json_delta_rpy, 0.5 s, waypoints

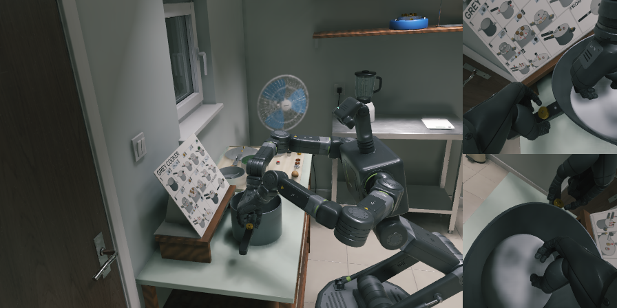R 544 80 61, -10 -16 -98, 49 85 -19, 32, tips 15 23 124, 24 70 126, 6 70 125, -10 41 66, -21 39 60. L 574 223 135, 0 0 -100, -98 19 0, 23, tips 15 -20 124, 15 -73 125, 7 -43 74, -10 -40 66, -21 -39 59. Base. Camera 604 1409 911, 1 -93 -38, -100 2 -7

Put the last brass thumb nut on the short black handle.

{"right": {"position": {"x": 0.2, "y": 0.0, "z": -0.8}, "rotation": {"roll": 0.1, "pitch": 0.3, "yaw": -0.4}, "grip": 0.64, "thumb": {"thumb_x": -0.1, "thumb_y": -31.5, "thumb_z": 0.1}, "index": {"index_x": -7.1, "index_y": 30.0, "index_z": -0.7}, "middle": {"middle_x": -0.5, "middle_y": -27.4, "middle_z": -45.0}, "ring": {"ring_x": 0.0, "ring_y": 0.0, "ring_z": 0.1}, "little": {"little_x": 0.3, "little_y": 0.1, "little_z": 0.2}}, "left": {"position": {"x": 0.2, "y": -0.2, "z": -0.9}, "grip": 0.25, "thumb": {"thumb_x": -0.2, "thumb_y": -0.1, "thumb_z": 0.0}, "index": {"index_x": -0.1, "index_y": 0.5, "index_z": 0.0}, "middle": {"middle_x": -0.8, "middle_y": 0.1, "middle_z": 0.0}, "ring": {"ring_x": 0.0, "ring_y": 0.0, "ring_z": 0.1}, "little": {"little_x": 0.6, "little_y": -0.1, "little_z": -0.4}}, "base": {"forward": 0.0, "left": -0.1, "turn_left": 0.0}}
